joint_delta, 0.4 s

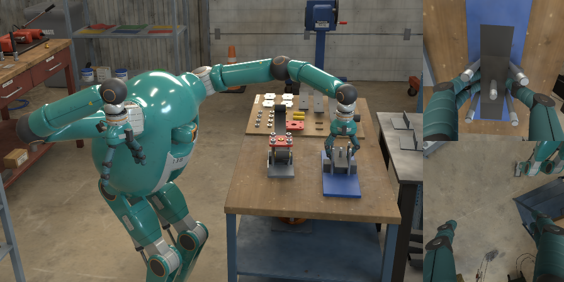R joints 127 133 -70 122 119 -113 -67, 270 -460 232, 0 0 -100, 0 100 0, 126, tips 0 -75 146, 12 74 147, -12 74 147. L joints 127 47 -108 48 -60 83 46, 671 226 74, -2 1 -100, 92 39 -2, 39, tips 0 28 145, 12 -28 147, -12 -28 147. Torso joints 381. Base. Camera 1183 -1379 886, -50 76 -41, 84 54 -4

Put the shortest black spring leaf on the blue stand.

R500500500501500500500500i500500500 L494500499504497493502485t500478492i500518495m500518495
